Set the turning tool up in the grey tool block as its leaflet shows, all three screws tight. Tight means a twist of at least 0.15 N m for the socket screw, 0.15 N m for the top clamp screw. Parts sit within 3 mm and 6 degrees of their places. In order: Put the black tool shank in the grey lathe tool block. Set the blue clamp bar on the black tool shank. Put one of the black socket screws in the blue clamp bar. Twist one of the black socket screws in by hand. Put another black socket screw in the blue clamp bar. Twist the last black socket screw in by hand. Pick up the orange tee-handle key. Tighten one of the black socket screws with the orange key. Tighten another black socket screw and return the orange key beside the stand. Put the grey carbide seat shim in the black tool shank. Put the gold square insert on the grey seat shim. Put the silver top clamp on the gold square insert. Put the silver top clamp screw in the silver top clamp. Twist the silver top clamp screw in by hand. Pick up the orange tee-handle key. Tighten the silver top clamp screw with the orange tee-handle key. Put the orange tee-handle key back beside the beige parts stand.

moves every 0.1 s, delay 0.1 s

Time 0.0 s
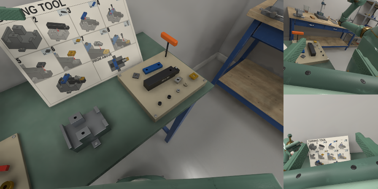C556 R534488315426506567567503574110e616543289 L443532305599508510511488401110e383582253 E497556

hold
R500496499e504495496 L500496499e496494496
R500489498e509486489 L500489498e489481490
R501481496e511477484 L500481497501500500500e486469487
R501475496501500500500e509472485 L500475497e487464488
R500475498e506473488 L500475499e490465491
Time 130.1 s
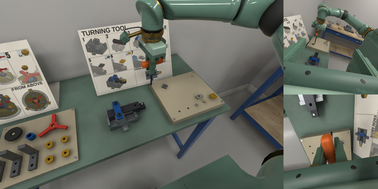C550 R506583348501600500454501589018e576525327 L421534289591507540540488409110e374572209 E479550

R462500477500471500500
R463500476500471500500
R463500476500471501500
R464502477500472501500
R466503479500474500500
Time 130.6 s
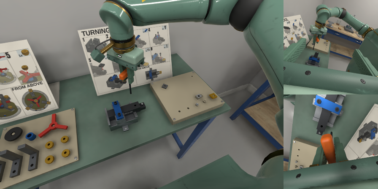C550 R486584335501600500414501551018e558523329 L421534289591507540540488409110e375572209 E479550

R473504483499479500500
R481503488499485501500
R491502494500492501500
hold
hold
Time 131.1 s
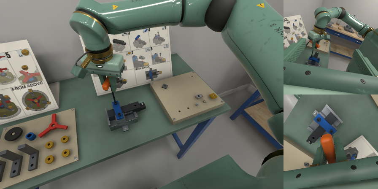C550 R473586327501600500402501519018e545523328 L421534289591507540540488409110e375572209 E479550

hold
hold
R501501499
R501502499
R501503500501500500500
R500504500
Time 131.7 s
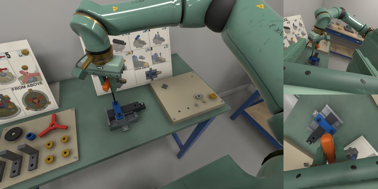C550 R473586327501600500402501519018e545523328 L421534289591507540540488409110e374572209 E479550

R500504499
R501503499
R500499500
R500499500
hold
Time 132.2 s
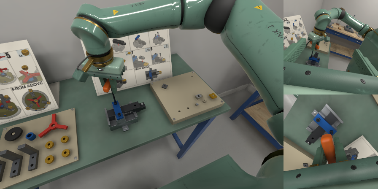C550 R473588327501600501402501519018e545524328 L421534289591507540540488409110e374572209 E479550

hold
hold
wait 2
R500500499500506500500
R500501500500514500500
R500501500500519500500
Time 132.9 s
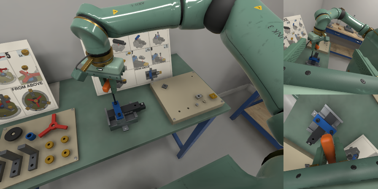C550 R473588327501600501403501525018e545524328 L421534289591507540540488409110e374572209 E479550

R499501500500520500500
R499501500500520500500
R500501500500519500500
R500501500500519500500
R500501500500520500500
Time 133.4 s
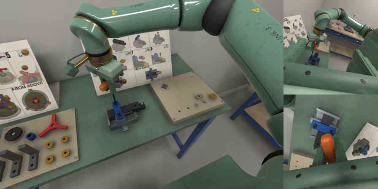C550 R472588328501600501419500558018e544525328 L421534289591507540540488409110e375572209 E479550

R499501501500520500500
R500501501500520500500
R500501501500520500500
R500501501500519500500
R500501501500519500500
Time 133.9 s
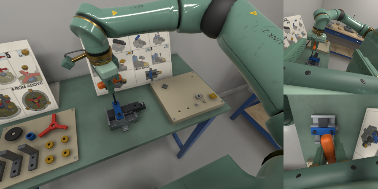C550 R472588328501600500446500584018e544527328 L421534289591507540540488409110e375572209 E479550

R500500501500520500500
R500500501500520500500
R500501501500519500500
R500501500500514500500
hold
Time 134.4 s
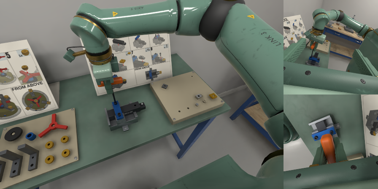C550 R471588329501600500479500598018e544528329 L421534289591507540540488409110e374572209 E479550

hold
hold
R500501500500506500500
R500501501500513500500
R500501501500518500500
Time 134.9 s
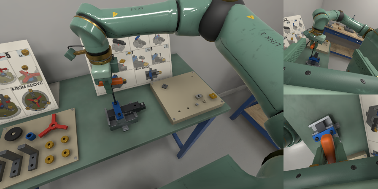C550 R471588329501600500487500599018e544529329 L421534289591507540540488409110e374572209 E479550

R500501501500519500500
R501501501500519500500
R501502501500519501500
R501501501500520500500
R500501501500519500500
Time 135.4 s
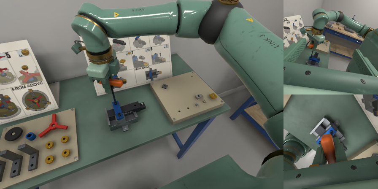C550 R471588330500600500522500597018e544530329 L421534289591507540540488409110e374572209 E479550

R501502501500519500500
R501502501500520500500
R501501501500520500500
R501501501500519500500
R501502501500519500500
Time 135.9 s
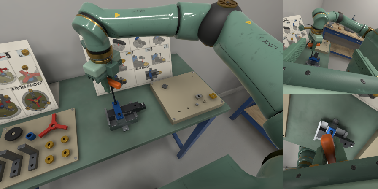C550 R472588330500600500555500583018e545532329 L421534289591507540540488409110e374572209 E479550

R501502501501520500500
R501501501500517500500
R501501500500511500500
R501502500500508500500
R501502500500507500500
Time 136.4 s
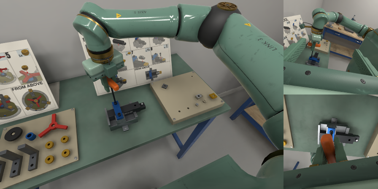C550 R472588331500600500576500566018e545533329 L421534289591507540540488409110e374572209 E479550

R501502500500507500500
R501502500500507500500
R501501500500507500500
R501502500500507500500
R501502500500508500500
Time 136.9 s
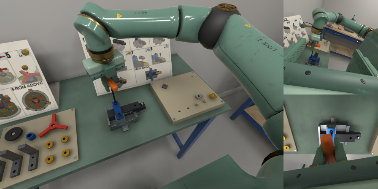C550 R472588331500600500582500557018e546534329 L421534289591507540540488409110e375572209 E479550

R501502500500508500500
R501502500500507500500
R501501500500507500500
R501502500500508500500
R501502500500508500500
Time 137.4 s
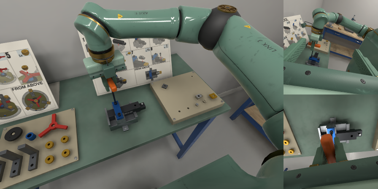C550 R473588331499600500588500547018e546535329 L421534289591507540540488409110e375572209 E479550

R501502500500507500500
R501501500500507500500
R501502500500508500500
R501502500500508500500
R500499500500500500500
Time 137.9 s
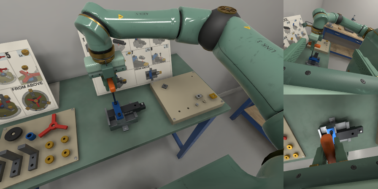C550 R473588331499600500593500536018e546535329 L421534289591507540540488409110e374572209 E479550

hold
hold
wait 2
R500499500500499500500
R500499499500496500500
R500499499500492500500
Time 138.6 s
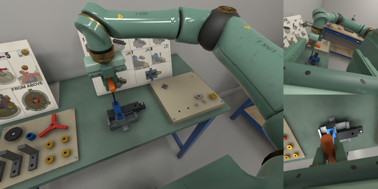C550 R473588331500600500593500537018e546535329 L421534289591507540540488409110e374572209 E479550

R500498499
R500496500500498500500
R500492499
R501489499500499500500
R501488498500494500500
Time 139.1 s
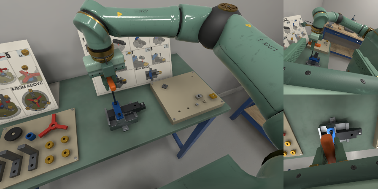C550 R472586331500600500590500544018e546534329 L421534289591507540540488409110e374572209 E479550

R502487496500487500500
R502489492500475500500
R503492490500464500500
R504495488499458500500
R504497488499456500500
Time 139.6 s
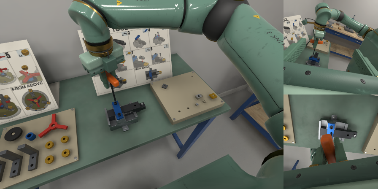C550 R473581328500600500568500573018e547528329 L421534289591507540540488409110e374572209 E479550

R504498488500456500500
R504499488500457500500
R504499488499457500500
R504500488499457500500
R504501488500456500500
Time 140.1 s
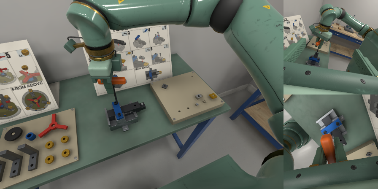C550 R475580322500600500492500600018e548523328 L421534289591507540540488409110e374572209 E479550

R504504488500456500500
R504508488499458500500e502503501
R504510489499460500500
R503510492500469500500
R502507494500478500500
